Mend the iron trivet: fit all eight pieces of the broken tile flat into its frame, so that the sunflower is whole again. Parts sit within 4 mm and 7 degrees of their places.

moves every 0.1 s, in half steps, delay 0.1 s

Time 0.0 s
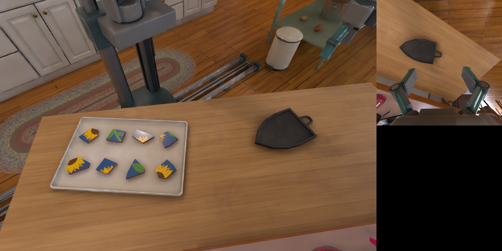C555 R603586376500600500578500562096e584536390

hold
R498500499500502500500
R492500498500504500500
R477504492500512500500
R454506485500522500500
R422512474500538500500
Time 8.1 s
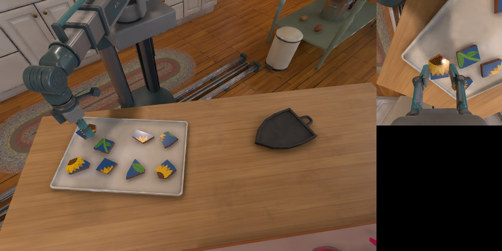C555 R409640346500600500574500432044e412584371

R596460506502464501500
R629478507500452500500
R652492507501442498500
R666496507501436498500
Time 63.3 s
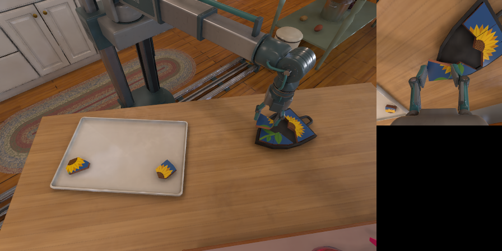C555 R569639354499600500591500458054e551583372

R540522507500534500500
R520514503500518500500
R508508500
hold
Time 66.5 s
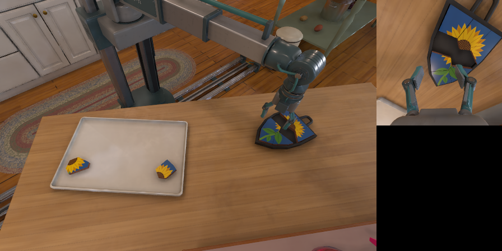C555 R572638353500600500581500441071e554582370

R379472451500458500500
R362488443500452500500
R353494438500450500500
R351498437499448502500
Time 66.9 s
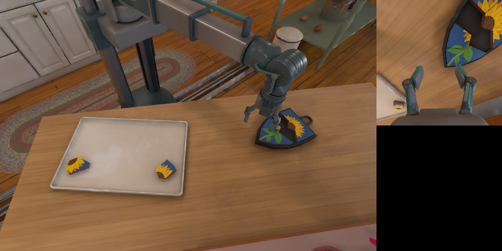C555 R555635346501600500591500459071e541579365

R349500437499448502500
R349500439499448502500
R349500439500448500500
R349500439500448500500
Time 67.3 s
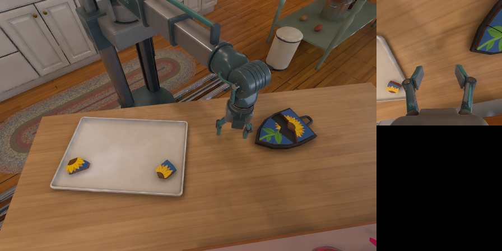C555 R528635334500600500600500491071e514579355

R349500437500446500500
R349506437499446502500
R349514437499448502500
R353528440499450502500
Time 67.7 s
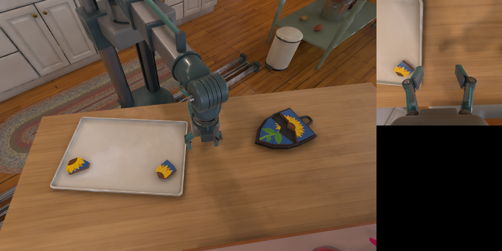C555 R506635325500600500599500517071e498579349

R360538442500452500500
R381546450500458500500
R403546460498466499500
R437540474498478501500
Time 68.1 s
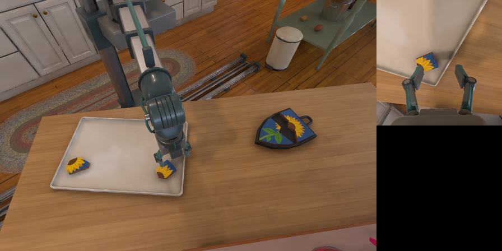C555 R485641316501600501591499541071e479584341

R463530485499486502500
R483518493499494502500
hold
hold
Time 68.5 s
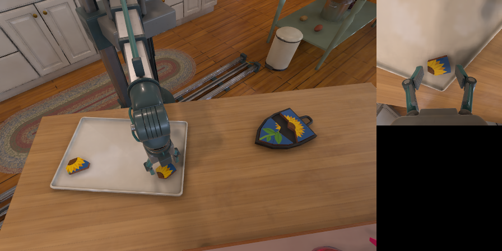C555 R478646314500600500587500548071e472588338

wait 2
R500508500
R500518500
R500524500
R500526500
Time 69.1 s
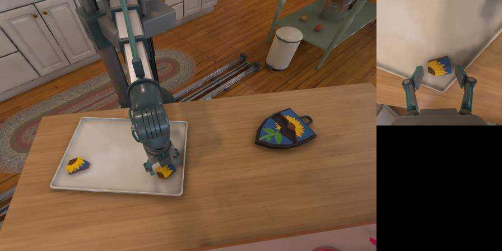C555 R478647314500600500588500548071e471590338

R500520500
R500514500
R500508500
hold
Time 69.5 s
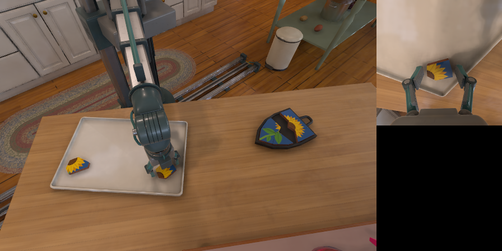C555 R478650314500600500588500548071e471593338

R500502500
hold
hold
R500500500500500500460
R500500500500500500460
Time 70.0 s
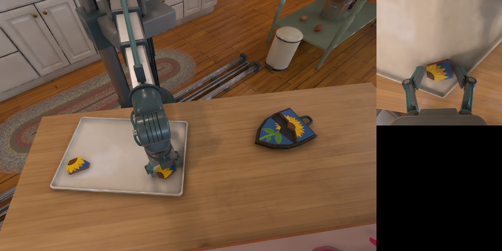C555 R478651314500600500588500548071e471593338

R500500500500500500460
R500500500500500500460
R500500500500500500490
R500500500500500500490
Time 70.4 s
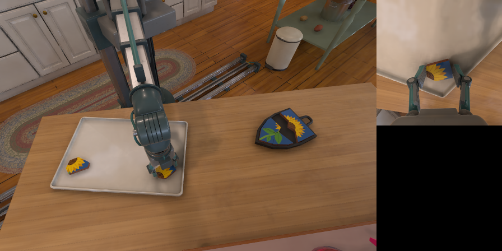C555 R478651314500600500588500548060e471593338

R500496500500500500490
R500486500
R502468501
R504448501500498500500
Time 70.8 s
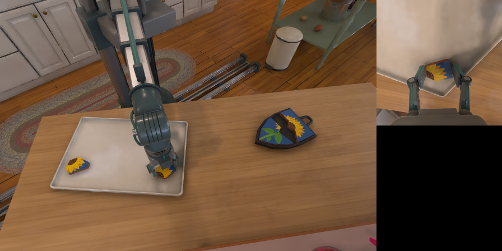C555 R478649314500600500588500548059e471591338

R513436506500494500500
R528432512500490500500
R554444523500480500500
R583462536500470500500
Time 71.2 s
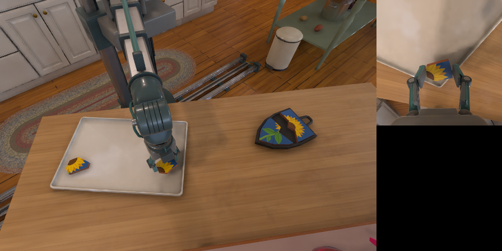C555 R482639315500600500585500552059e475583339

R611480548500458500500
R631492558500452500500
R644498563500448500500
R650500565500446500500
